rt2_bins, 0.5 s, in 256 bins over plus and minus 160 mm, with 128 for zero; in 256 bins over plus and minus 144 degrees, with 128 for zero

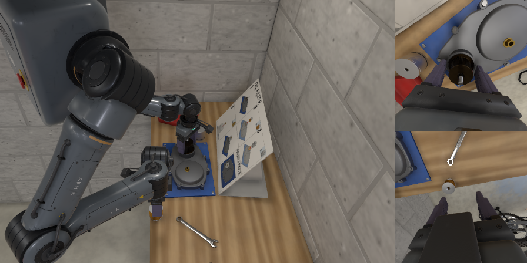R 136 -203 1001, 0 0 -100, -51 -86 0, 70. L 407 10 923, 0 0 -100, -96 -28 0, 68. Base. Camera -156 -711 1879, 47 55 -69, 80 -59 7

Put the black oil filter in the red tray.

0 128 128 128 128 128 128 65 128 128 128 128 128 128 137 128 128 128
